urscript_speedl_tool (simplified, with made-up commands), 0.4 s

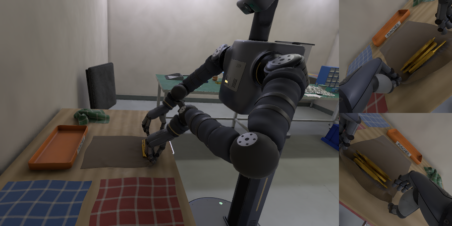R -32 439 874, -2 100 -1, -96 -2 -30, 44, tips 13 17 123, 24 77 127, 3 75 126, -12 76 122, -28 78 109. L -15 445 670, -1 100 0, 100 1 -2, 0, tips 14 -46 123, 23 -52 126, 4 -45 123, -12 -47 122, -28 -49 109. Base. Camera 1279, 3 36 93, 100 -9 0

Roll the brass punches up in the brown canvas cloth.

right: speedl(in_tool([0.002, -0.018, 0.005, 0.00, 0.00, 0.00]), a=5)
right: rq_move(141)
right: set_thumb([0.000, 0.000, 0.000])
right: set_index([-0.002, -0.007, -0.002])
right: set_middle([0.000, 0.000, 0.000])
right: set_ring([0.000, 0.000, 0.000])
right: set_little([0.000, 0.000, 0.000])
left: speedl(in_tool([0.000, 0.000, 0.000, 0.00, 0.00, 0.00]), a=5)
left: rq_move(255)
left: set_thumb([0.000, 0.000, 0.000])
left: set_index([0.000, 0.000, 0.000])
left: set_middle([0.000, 0.000, 0.000])
left: set_ring([0.000, 0.000, 0.000])
left: set_little([0.000, 0.000, 0.000])
set_base([0.000, 0.000, 0.000])
